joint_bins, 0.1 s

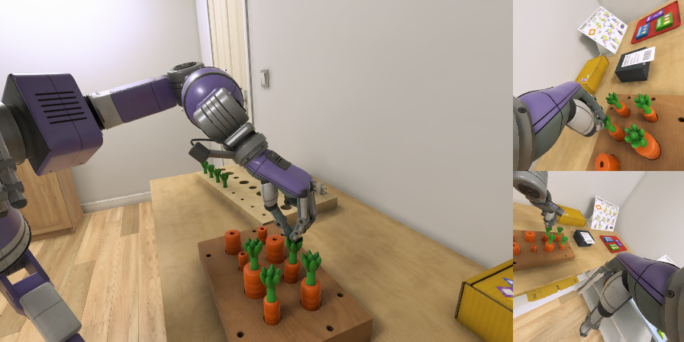R joints 156 20 -79 131 -87 100 -69, 354 15 282, 0 0 -100, 100 0 0, 96, tips 15 -12 123, 21 106 124, 4 106 125, -13 107 122. L joints -28 120 57 106 63 -59 64, 596 302 145, 5 6 -100, -98 -18 -6, 0, tips 13 -42 123, 23 -55 124, 6 -52 123, -10 -41 58. Torso joints 308. Base. Camera 781 -59 391, -53 78 -32, 83 55 -5

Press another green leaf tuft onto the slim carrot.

128 128 128 128 128 128 128 255 128 128 128 128 128 128 128 128 128 128 128 128 130 128 129 128 131 126 126 0 127 129 129 128 127 129 128 128 128 128 128 128 128 128 128 128
